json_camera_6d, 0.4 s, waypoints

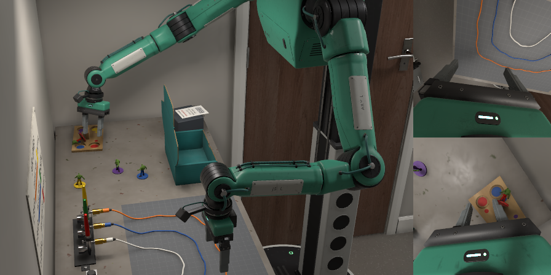R -426 -21 2221, -10 95 28, -95 -18 27, 48. L 25 283 1476, -1 87 49, -28 -48 83, 110. Base. Camera 1966, 1 -87 -49
{"right": {"position": [-0.426, -0.021, 2.221], "rotation": [-0.311, 0.240, -0.920, -0.945, -0.178, 0.273], "gripper": 0.048}, "left": {"position": [0.025, 0.283, 1.476], "rotation": [-0.961, 0.133, -0.243, -0.277, -0.477, 0.834], "gripper": 0.110}, "base": [0.000, 0.000, 0.000]}

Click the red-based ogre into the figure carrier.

{"right": {"position": [-0.453, -0.037, 2.245], "rotation": [-0.666, 0.014, -0.746, -0.699, -0.362, 0.617], "gripper": 0.060}, "left": {"position": [0.025, 0.283, 1.476], "rotation": [-0.961, 0.132, -0.243, -0.277, -0.476, 0.834], "gripper": 0.110}, "base": [0.000, 0.000, 0.000]}
